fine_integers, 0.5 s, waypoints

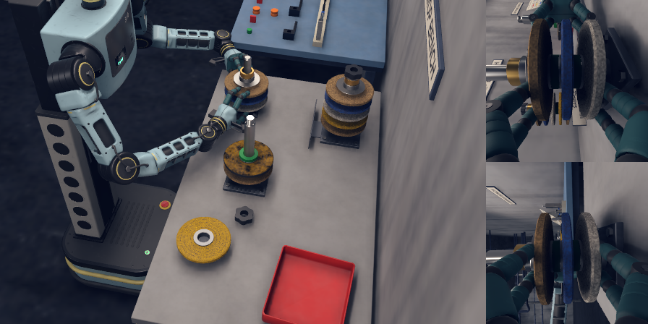R 450 139 79, 34 94 -5, -2 -5 -100, 69, tips 19 -41 131, 19 43 131, -19 43 131, -19 -42 131. L 435 269 79, 56 -83 -5, -3 4 -100, 69, tips 19 42 130, 19 -43 131, -19 -43 131, -19 42 131. Base. Camera 702 -1257 1291, -12 68 -73, 98 19 2
45034,13859,7912,-16036,2845,-2693,6861,1860,-4139,13056,1857,4342,13121,-1857,4320,13116,-1857,-4161,13111,43518,26936,7865,-5904,19366,-18401,6862,1854,4214,13040,1857,-4268,13104,-1857,-4270,13103,-1857,4229,13103,0,0,0

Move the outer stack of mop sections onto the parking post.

45028,13912,7713,-16047,2852,-2703,5881,1860,-4262,13055,1857,4434,13122,-1857,4418,13116,-1857,-4278,13108,43457,26855,7662,-5922,19392,-18374,5838,1854,4314,13040,1857,-4384,13102,-1857,-4385,13102,-1857,4329,13102,6,10,1
